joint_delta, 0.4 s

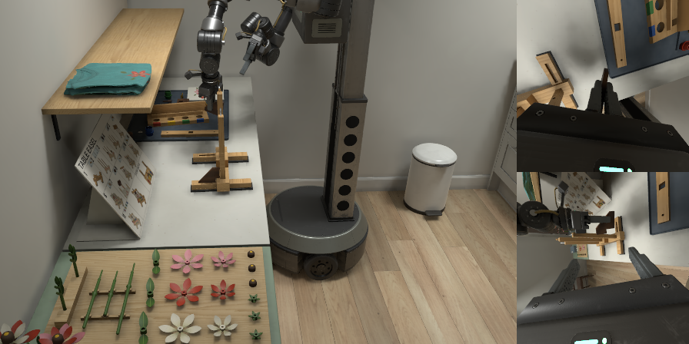R joints 24 -3 -48 127 -73 -70 -36, 366 145 1082, 44 74 -51, 12 -61 -78, 89. L joints 101 -12 137 100 60 0 -21, 504 285 965, 2 -27 -96, -45 -86 23, 7. Torso joints 871. Base. Camera 458 2103 1734, -7 -86 -51, -100 7 1

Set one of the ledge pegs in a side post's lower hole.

R506499498499487502517500 L387538458320422559780493 B500500500
